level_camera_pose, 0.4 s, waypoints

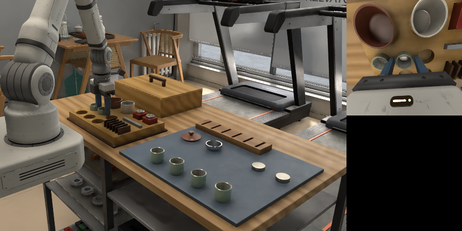R -270 505 1383, 0 100 0, 66 0 -75, 53. Base. Camera 554, 1 35 94, 100 -2 0
R433626596500600500566500425053 B500500500

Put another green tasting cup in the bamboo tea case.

R433616595500600500566500425050
